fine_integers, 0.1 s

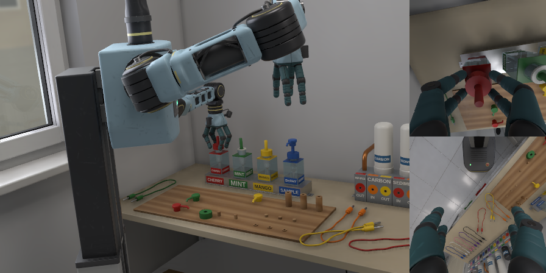R 411 -17 1257, 0 0 -100, 0 100 0, 112, tips 19 -66 131, 19 66 131, -19 66 131, -19 -66 131. L 283 700 956, 0 -1 -100, 65 -76 0, 37, tips 19 27 130, 19 -27 131, -19 -27 130, -19 27 131. Base. Camera 112 -1282 1482, 6 97 -24, 99 -8 -8
41106,-1734,125660,-5,-31398,32,11170,1857,-6585,13116,1857,6570,13121,-1857,6570,13121,-1857,-6569,13122,28295,70046,95645,29408,10861,-72,3698,1890,2663,13048,1857,-2655,13085,-1857,-2675,13050,-1857,2671,13070,0,0,0

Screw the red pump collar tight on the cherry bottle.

41106,-1743,125661,-6,-31387,41,11170,1857,-6583,13116,1857,6567,13123,-1857,6567,13123,-1857,-6567,13123,28244,70033,95627,24867,19269,-73,3701,1890,2669,13044,1857,-2639,13081,-1857,-2691,13047,-1857,2689,13069,-8,11,3
